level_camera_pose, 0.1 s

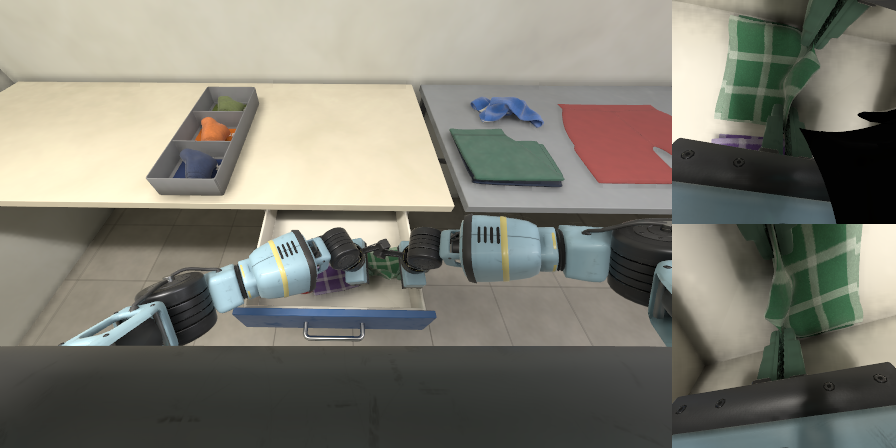R 186 652 295, -1 99 16, 0 -16 99, 3. L 94 654 309, 42 89 16, 1 17 -98, 5. Base. Head 0 54. Camera 1352, 0 81 59, 100 0 0
R547663324499599516500484599003 L523663327542589516501517402005 B500500500 E500500

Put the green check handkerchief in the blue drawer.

R547665321499599512500488599005 L523665325542590512501513401006
